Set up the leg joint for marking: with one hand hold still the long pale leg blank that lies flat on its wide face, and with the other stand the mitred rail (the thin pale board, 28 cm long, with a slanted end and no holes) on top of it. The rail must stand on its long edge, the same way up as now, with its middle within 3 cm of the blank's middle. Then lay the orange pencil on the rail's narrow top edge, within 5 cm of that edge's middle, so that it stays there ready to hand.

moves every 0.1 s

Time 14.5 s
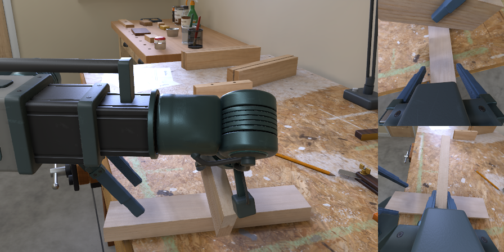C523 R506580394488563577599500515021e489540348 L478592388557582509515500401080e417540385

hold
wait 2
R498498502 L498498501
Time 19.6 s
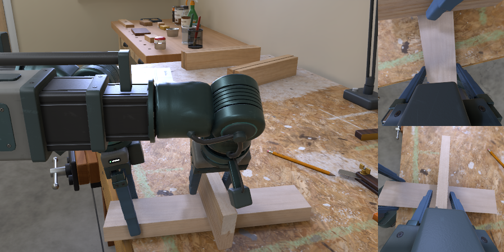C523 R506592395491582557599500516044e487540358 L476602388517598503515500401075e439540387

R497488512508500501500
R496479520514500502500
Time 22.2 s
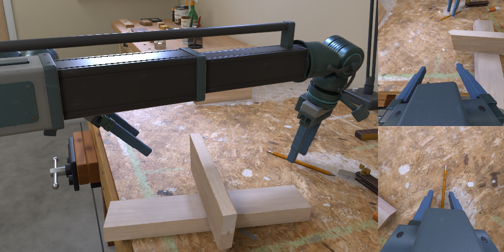C523 R559601443482597518570500571040e548540422 L476585427565571527538500408080e409540406

L498498502
hold
hold
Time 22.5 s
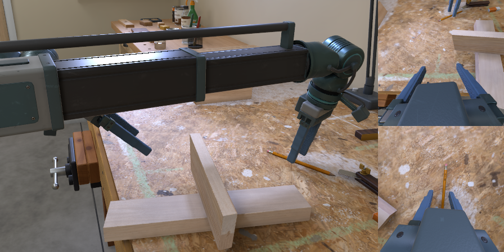C523 R559601442482597518570500571040e547540421 L475585428565571528538501408080e409540407

R500500500496500496500
R502502500492500493500
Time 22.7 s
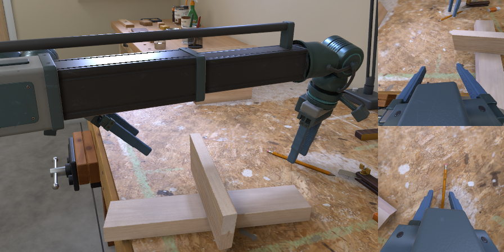C523 R560602442484597516570500571040e547540422 L475585428565571528539501408080e409540407

R504503501489500489500
R505502501488499487500
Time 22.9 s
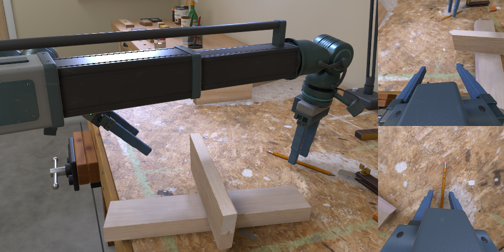C523 R561603443491599508570500571040e543540427 L475585428565571528538501408080e409540407

R503500501491499491500
R501498500496500495500
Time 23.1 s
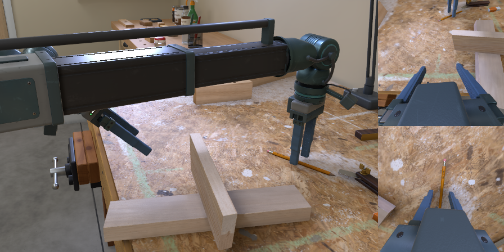C523 R561603443498600502569500572040e540540431 L475585428565571528538501408080e409540407

hold
hold
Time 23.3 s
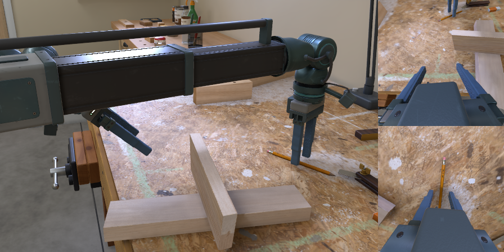C523 R562603443500600500570500572040e539540431 L475585428565571528538501408080e409540407

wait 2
R499498500
R499501500e501503501 L499501500e500503500
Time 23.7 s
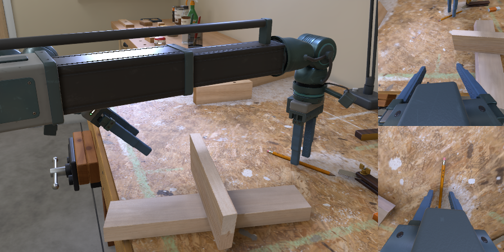C523 R562603443501600500570500572040e539540431 L475585428565571528538501408080e409540407

R499505500e501507501 L499505500e500507500
R499506500e501508501 L499506500e500508500
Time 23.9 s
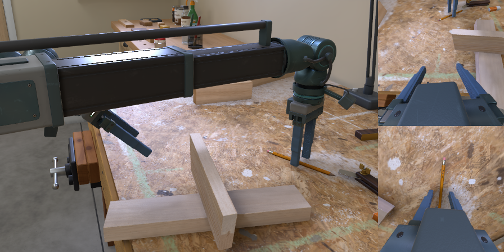C523 R562604443500600500570500572040e539542431 L475586428565571528538501408080e409542407

hold
R498498499
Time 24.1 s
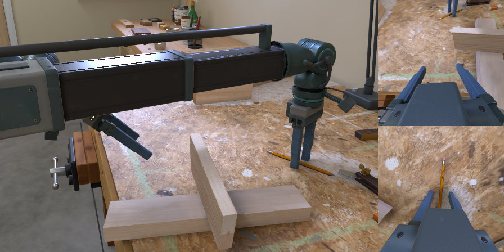C523 R562606443500600500570500572040e540543432 L476587428565571528538501408080e409543407

hold
hold
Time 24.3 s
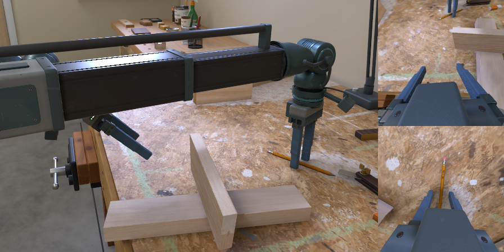C523 R562606443500600500570500572040e539543431 L475587428565571528538501408080e409543407

hold
R499498500499500500460
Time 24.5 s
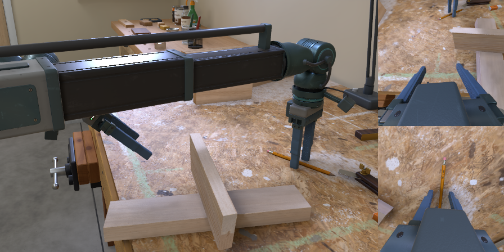C523 R562606443500600500570500572040e539543431 L475587428565571528538501408080e409543407

hold
R499498500500500500500
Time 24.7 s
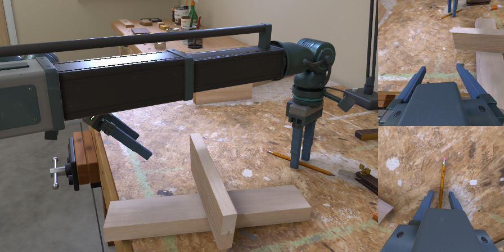C523 R562606443500600499570500572040e539543432 L475587428565571528538501408080e409543407

hold
hold
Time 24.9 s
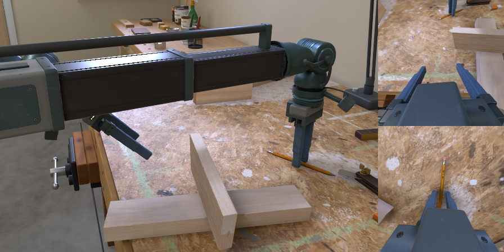C523 R562606443500600499570500572016e540543432 L475587428565571528538501408080e409543407

hold
hold
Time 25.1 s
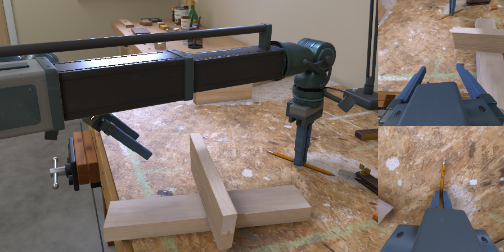C523 R562606443500600500570500572007e540543432 L475587428565571528538501408080e409543407

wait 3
R499497500
R499493500e500495500 L498493499e500495500
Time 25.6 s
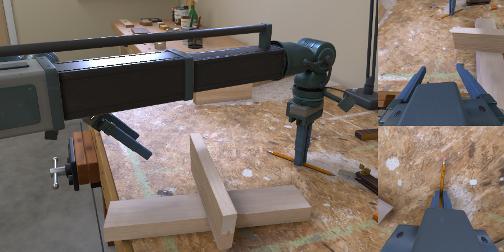C523 R562605443500600500570500572007e540542432 L475587428565571528538501408080e409542407

R499485499e500488500 L498486499e500488500
R498477499e500481499 L499478499e500481500
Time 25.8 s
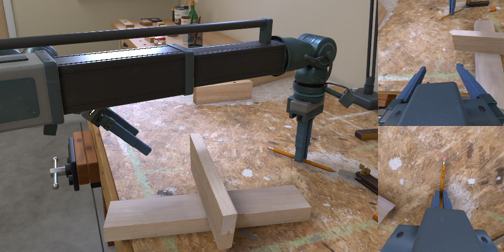C523 R562603443500600499570500572007e540540432 L475585428565571528538501408080e409540407

R498472499e500478500 L499472500e499478499
R499468500e500477500 L499468500e496477499
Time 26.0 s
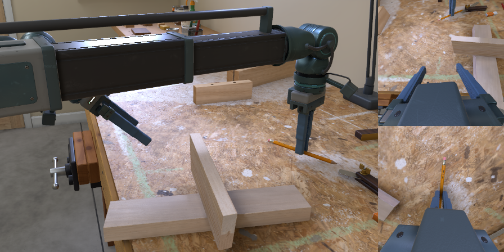C523 R562598443500600500570500572007e539535432 L475579428565570528538501408080e409535407

R499468500e501478500 L498470500e497478499
R499470500e500478500 L499473499e500478500
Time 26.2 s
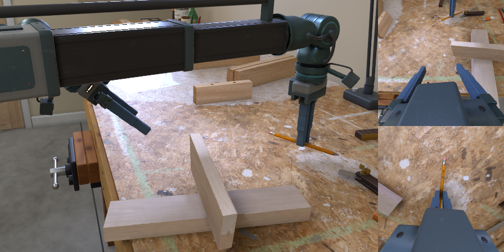C523 R562592443500600500570500572007e540530432 L475573428566569528539501408080e408530407

R499468500e500478500 L499473499e500478500
R499469500e500478500 L499473499e500478500
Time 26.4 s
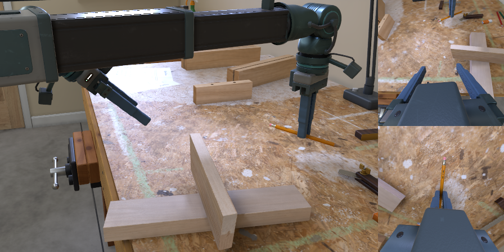C523 R562587443500600500570500572007e540525432 L475568428566569528538501408080e408525407

R499469499e500478500 L498473500e499478500
R498470499e500478499 L498474500e500478500
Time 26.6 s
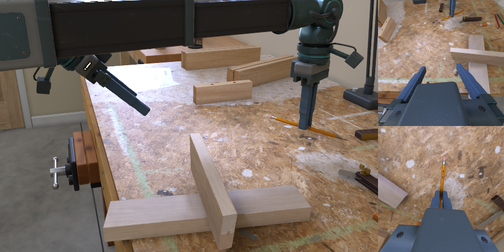C523 R562582443500600499570500572007e540520432 L475563428566570528538501408080e408520407

R498473499e500478500 L499477500e502478501
R499480500e500483500 L499484499e503483501
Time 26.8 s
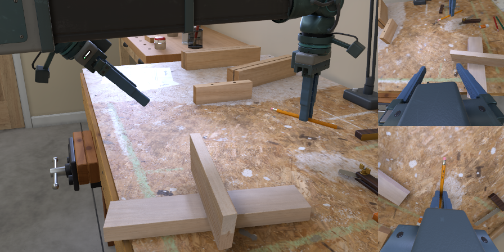C523 R562577443500600500570500572007e539515432 L475558428565570528538501408080e409515407

hold
hold
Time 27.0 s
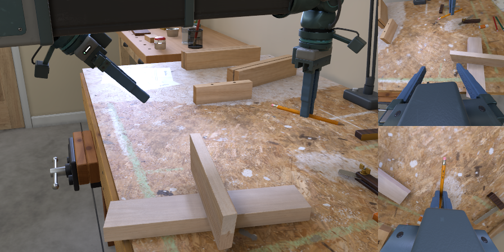C523 R562576443500600500570500572007e540513432 L475558428565571527538501408080e409513407

hold
hold
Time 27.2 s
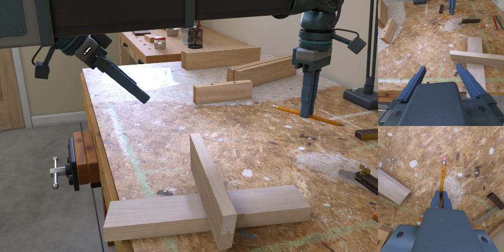C523 R562576443500600500570500572007e540513432 L475558428565571527538501408080e409513407

R492498494500502500500
R484498487500505500500
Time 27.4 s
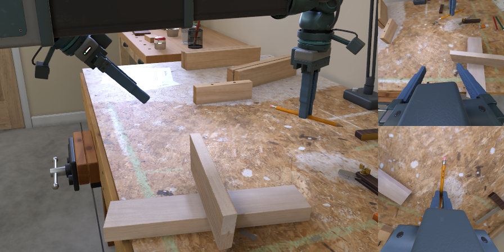C523 R560576441500600499571500570007e539513431 L476558428565571527538501408080e409513407

R473498477500508500500
R465498469500511500500
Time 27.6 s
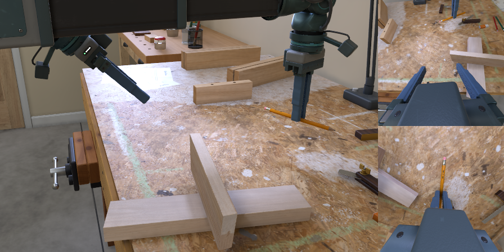C523 R554576436500600499576500565007e534513427 L475558428565571527538501408080e409513407

R459498463500514500500
R457498462500514500500
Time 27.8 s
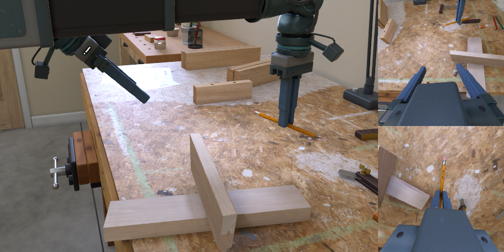C523 R545576428500600500582500557007e525513419 L475558428565571528538501408080e409513407

R456498462500514500500
R456498462500514500500
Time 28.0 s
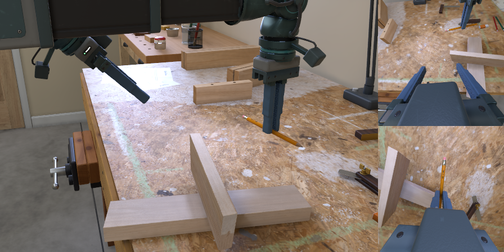C523 R536576420501600500588500548007e515513412 L475558428565571528538501408080e409513407

R457498462500514500500
R457498462500515500500
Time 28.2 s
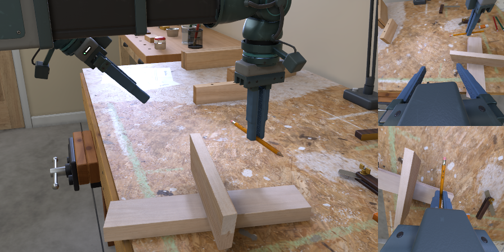C523 R527576412501600500592499538007e506513404 L475558428565571528538501408080e409513407

R456498462500515500500
R457498462500514501500
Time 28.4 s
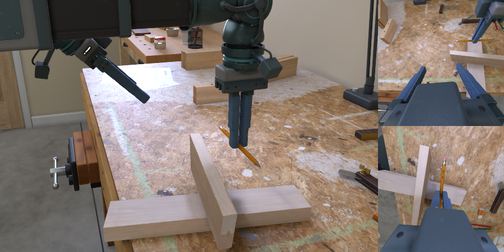C523 R520576406501600500595499530007e497513396 L475558428565571528538501408080e409513407

R462498467499512501500
R469499473499510500500
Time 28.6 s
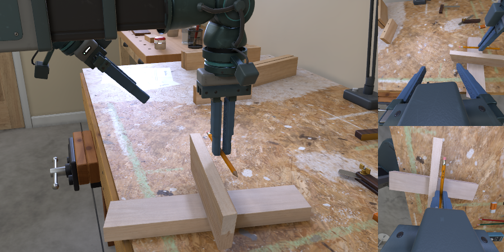C523 R510576397500600500598500520007e488513390 L475558428565571528538501408080e409513407

R480499483500506500500
R489498492500503500500
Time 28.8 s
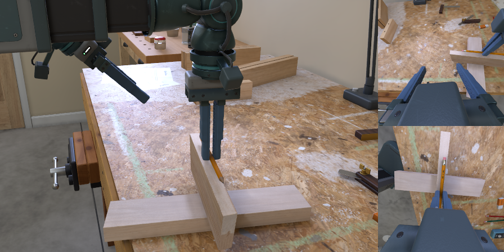C523 R507576394500600500599500516007e483513386 L475558428565571528538501408080e409513407

R496498497
hold
hold
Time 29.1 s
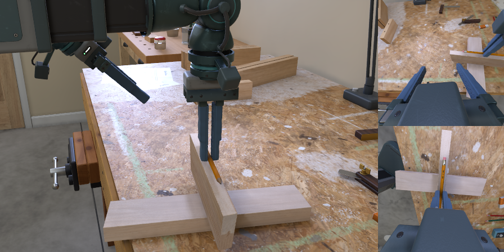C523 R506576393500600500599500515007e483513385 L475558428565571528538501408080e409513407

hold
R499500500 L499500500
R499504500e500506500 L499504500e500506500
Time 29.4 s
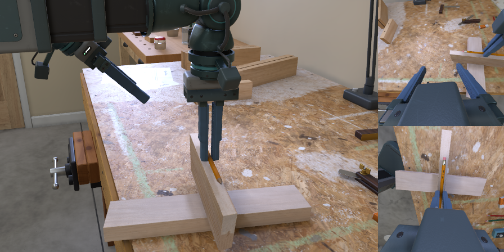C523 R506576393500600500599500515007e483514385 L475558428565571528538501408080e409514407

R499508500e500509500 L498508500e500509500
R499507500e500508500 L498507500e499508500
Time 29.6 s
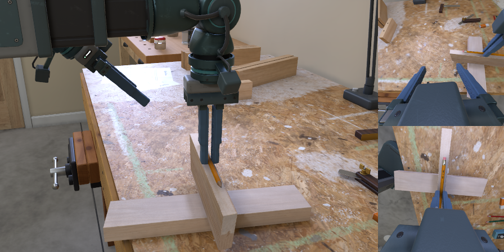C523 R507578393500600500599500515007e483515385 L475559428565571528538501408080e409515407

hold
L499498500
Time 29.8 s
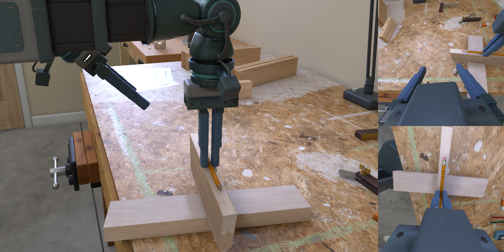C523 R507579393500600500599500515007e483516386 L475561428565571528538501408080e409516407

hold
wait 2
R499498500500500500525
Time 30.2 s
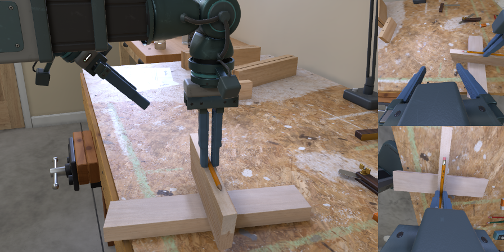C523 R507579393500600500599500515007e483516385 L475561428565571528538501408080e409516407

hold
hold
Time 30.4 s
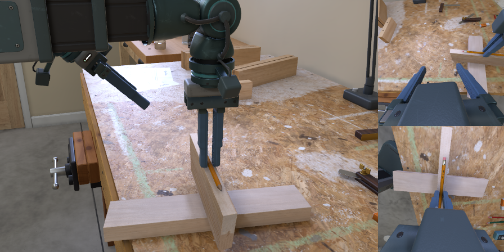C523 R507579393500600500599500515010e483516386 L475561428565571528538501408080e409516407

hold
hold
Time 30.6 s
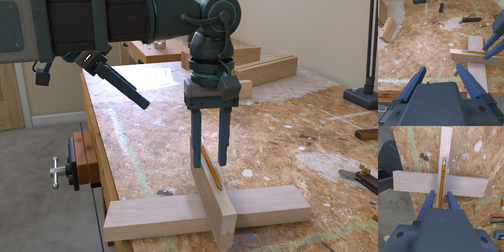C523 R507579393500600500599500515032e483516386 L475561428565571528538501408080e409516407

hold
R498498501501500500500
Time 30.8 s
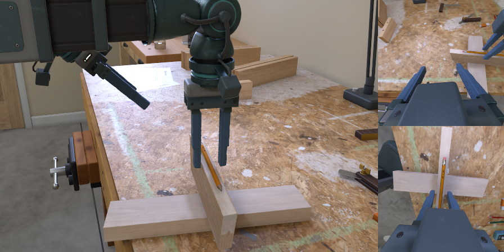C523 R507579394500600500599500515032e483516386 L475561428565571528538501408080e409516407

R498498501504500500500
R498497502508500501500
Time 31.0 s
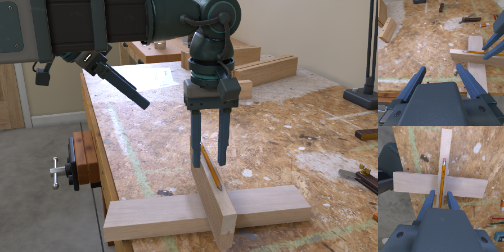C523 R506579394500600502599500515032e483516384 L475561428565571528538501408080e409516407

R499496503513500502500
R499494503517500503500
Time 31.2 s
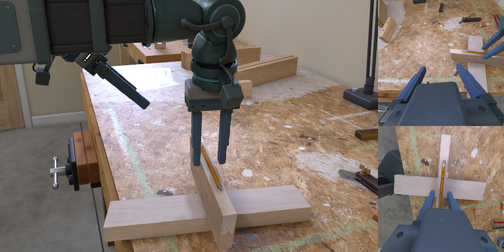C523 R506578395498599514599500515032e483516381 L475561428565571528538501408080e409516407

R498491503519500503500
R498486501522500503500
